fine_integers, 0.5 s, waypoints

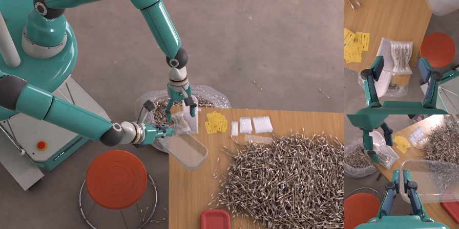R 647 191 129, 29 75 -59, 90 0 44, 7. L 619 296 48, 44 -24 -87, -47 -88 0, 74. Camera 966 -267 1394, -25 36 -90, 70 70 9
64736,19056,12898,-16218,-20114,-12402,725,61939,29620,4844,28324,-7086,7535,7361

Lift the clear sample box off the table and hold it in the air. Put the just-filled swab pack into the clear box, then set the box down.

64752,19060,12920,-16208,-20124,-12425,0,61934,29565,2065,28319,-7089,7563,7360
